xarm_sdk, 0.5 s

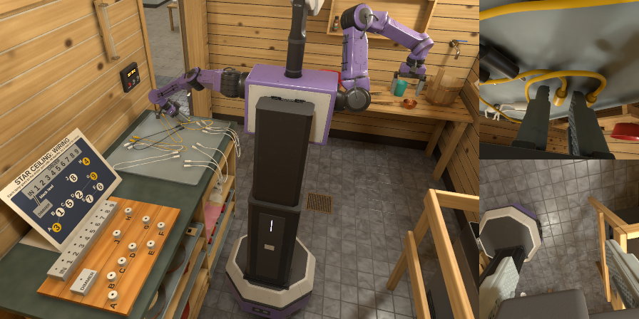R 348 -472 361, 0 0 -100, 0 -100 0, 94. L 366 621 27, 26 -63 -73, 92 39 0, 23. Base. Camera -1139 -112 1023, 76 20 -62, 26 -96 1
right.set_servo_cartesian([348.4, -471.9, 360.8, 180.0, 0.0, 0.0])
right.set_gripper_position(850)
left.set_servo_cartesian([365.9, 620.9, 26.9, -179.7, 42.7, 113.3])
left.set_gripper_position(204)
base.move(0.0, 0.0, 0.0)

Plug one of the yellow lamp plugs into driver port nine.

right.set_servo_cartesian([348.3, -472.4, 360.6, 180.0, 0.0, 0.0])
left.set_servo_cartesian([365.6, 621.0, 26.2, -180.3, 42.7, 112.9])
left.set_gripper_position(0)
